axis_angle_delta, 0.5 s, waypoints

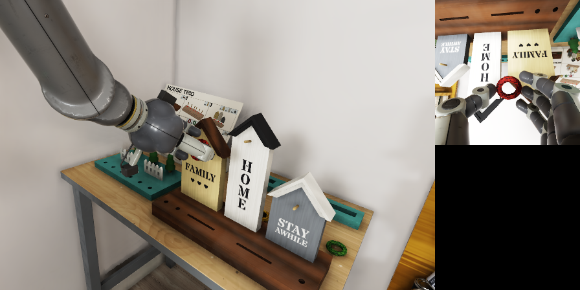R 660 139 256, 83 14 -54, -13 99 5, 47, tips 0 -33 175, 30 29 177, 0 37 178, -30 28 177. Base. Camera 340 -315 492, 60 71 -38, 78 -62 8

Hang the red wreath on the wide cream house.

position: 0.8 5.7 -3.4; rotation: -0.44 -0.81 0.39 20.9; gripper: 3.2; thumb: 0.0 0.6 -0.1; index: 0.0 0.1 0.0; middle: 0.0 -1.0 -0.2; ring: 0.0 0.0 0.0
base: 0.0 0.0 0.0
